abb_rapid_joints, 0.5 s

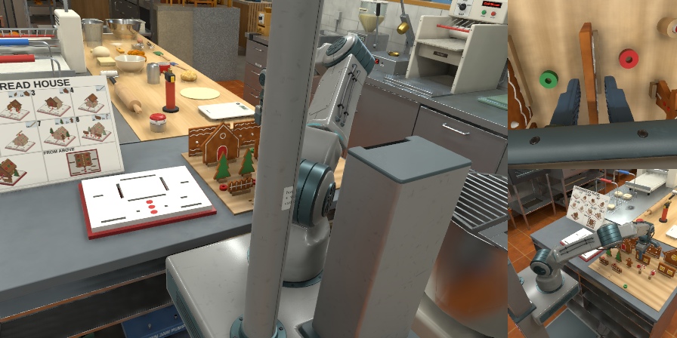R joints -123 -59 -128 80 -49 64 93, 599 -278 65, 1 0 -100, -100 0 -1, 26. Torso joints 572. Base. Camera -429 406 603, 75 -47 -46, -50 -87 8
MoveAbsJ [-123.1,-59.3,-127.7,80.2,-48.7,64.0,92.6], vmax, fine, tool0;
g_MoveTo 26.0;
Set_torso [572.0];
Set_base [0.0,0.0,0.0];

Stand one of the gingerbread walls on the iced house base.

MoveAbsJ [-123.3,-59.5,-127.8,80.0,-48.8,64.0,92.6], vmax, fine, tool0;
g_MoveTo 0.0;
Set_base [0.2,0.0,0.0];
